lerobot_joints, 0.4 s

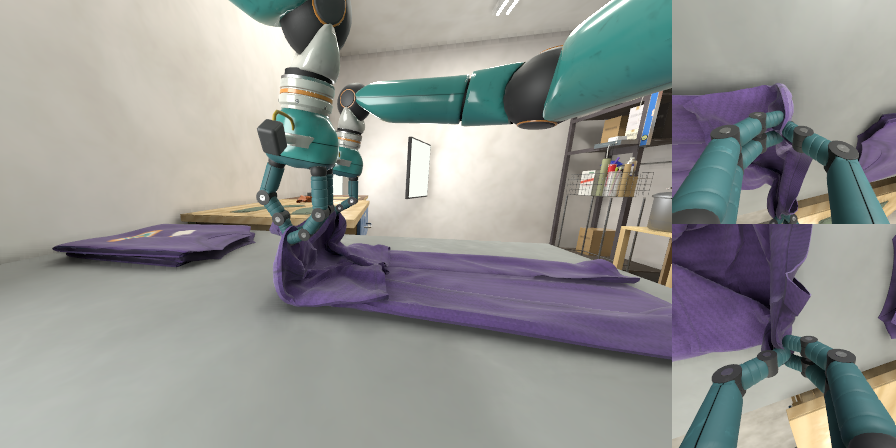R joints 98 68 -58 78 87 -85 -9, 646 -287 103, 21 10 -97, 72 65 22, 0, tips 0 -2 140, 12 6 145, -12 7 144. L joints 142 18 -99 83 -75 73 137, 469 -131 106, 23 7 -97, 67 72 21, 0, tips 0 5 142, 12 -7 144, -12 -7 144. Torso joints 387. Base. Head -28 10. Camera 178 -44 168, 87 -46 -17, -47 -88 0
{"right_j1.pos": 98.3, "right_j2.pos": 67.7, "right_j3.pos": -57.8, "right_j4.pos": 77.8, "right_j5.pos": 87.2, "right_j6.pos": -84.7, "right_j7.pos": -9.1, "right_grip.pos": 0, "right_thumb_x.pos": 0.0, "right_thumb_y.pos": -1.7, "right_thumb_z.pos": 140.1, "right_index_x.pos": 11.5, "right_index_y.pos": 6.2, "right_index_z.pos": 144.6, "right_middle_x.pos": -11.5, "right_middle_y.pos": 6.7, "right_middle_z.pos": 144.0, "left_j1.pos": 142.4, "left_j2.pos": 18.2, "left_j3.pos": -99.5, "left_j4.pos": 83.0, "left_j5.pos": -74.9, "left_j6.pos": 73.2, "left_j7.pos": 136.6, "left_grip.pos": 0, "left_thumb_x.pos": 0.0, "left_thumb_y.pos": 5.0, "left_thumb_z.pos": 141.6, "left_index_x.pos": 11.5, "left_index_y.pos": -7.3, "left_index_z.pos": 144.4, "left_middle_x.pos": -11.5, "left_middle_y.pos": -7.0, "left_middle_z.pos": 144.1, "t1.pos": 386.9, "forward.pos": 0.0, "left.pos": 0.0, "turn_left.pos": 0.0, "pan.pos": -28.0, "tilt.pos": 10.1}

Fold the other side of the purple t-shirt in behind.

{"right_j1.pos": 94.7, "right_j2.pos": 77.2, "right_j3.pos": -56.7, "right_j4.pos": 83.9, "right_j5.pos": 94.0, "right_j6.pos": -83.3, "right_j7.pos": -15.5, "right_grip.pos": 0, "right_thumb_x.pos": 0.0, "right_thumb_y.pos": 18.2, "right_thumb_z.pos": 126.8, "right_index_x.pos": 11.5, "right_index_y.pos": -13.2, "right_index_z.pos": 133.5, "right_middle_x.pos": -11.5, "right_middle_y.pos": -13.3, "right_middle_z.pos": 133.7, "left_j1.pos": 146.4, "left_j2.pos": 11.2, "left_j3.pos": -99.1, "left_j4.pos": 80.8, "left_j5.pos": -73.3, "left_j6.pos": 73.7, "left_j7.pos": 141.6, "left_grip.pos": 0, "left_thumb_x.pos": 0.0, "left_thumb_y.pos": -17.8, "left_thumb_z.pos": 127.0, "left_index_x.pos": 11.5, "left_index_y.pos": 12.6, "left_index_z.pos": 134.0, "left_middle_x.pos": -11.5, "left_middle_y.pos": 12.7, "left_middle_z.pos": 134.0, "t1.pos": 386.3, "forward.pos": -0.1, "left.pos": -0.1, "turn_left.pos": 0.0, "pan.pos": -27.9, "tilt.pos": 10.1}
